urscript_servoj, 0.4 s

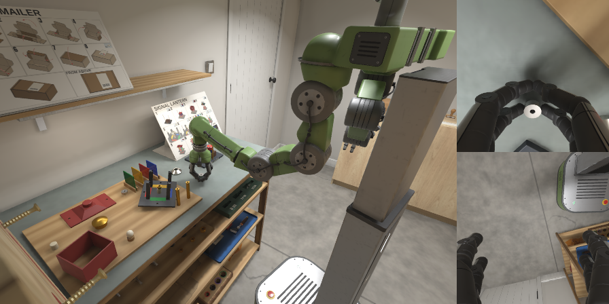R joints 73 -60 94 76 123 144 -40, 164 -463 89, 0 0 -100, 0 100 0, 126, tips 18 -74 147, 18 74 147, -18 74 147, -18 -74 147. L joints 15 -6 51 64 130 137 -14, 505 301 23, 4 -3 -100, 62 78 0, 0, tips 19 6 146, 18 -7 146, -18 -18 147, -18 18 147. Torso joints 742. Base. Camera -237 794 635, 66 -58 -48, -65 -76 3
servoj([1.2679, -1.0393, 1.6447, 1.3332, 2.1406, 2.5184, -0.6984]) # right
rq_move(0) # right
set_thumb([0.018, -0.074, 0.147]) # right
set_index([0.018, 0.074, 0.147]) # right
set_middle([-0.018, 0.074, 0.147]) # right
set_ring([-0.018, -0.074, 0.147]) # right
servoj([0.2595, -0.0986, 0.8931, 1.1095, 2.2731, 2.3933, -0.2521]) # left
rq_move(255) # left
set_thumb([0.019, 0.006, 0.146]) # left
set_index([0.018, -0.007, 0.146]) # left
set_middle([-0.018, -0.018, 0.147]) # left
set_ring([-0.018, 0.018, 0.147]) # left
set_torso([0.742])
set_base([0.000, 0.000, 0.0000])

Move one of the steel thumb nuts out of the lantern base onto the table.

servoj([0.2590, -0.0951, 0.8716, 1.1148, 2.2898, 2.3696, -0.2351]) # left
rq_move(254) # left
set_thumb([0.019, 0.004, 0.145]) # left
set_index([0.018, -0.003, 0.144]) # left
set_middle([-0.018, -0.013, 0.145]) # left
set_ring([-0.018, 0.013, 0.145]) # left
set_base([0.000, 0.000, -0.0001])
